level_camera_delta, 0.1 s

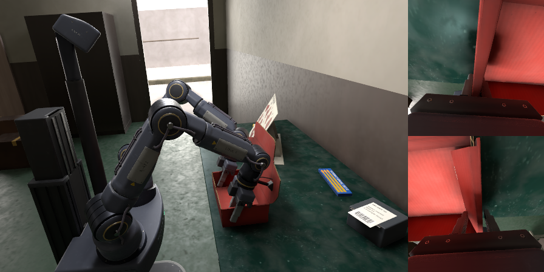R 64 576 714, -36 93 -1, 10 2 -100, 37. L 33 596 948, -39 92 -4, 10 0 -100, 13. Base. Camera 622, -2 37 93, 100 6 0

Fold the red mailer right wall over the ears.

R491508492497499511499 L500501500500500501500 B500500500
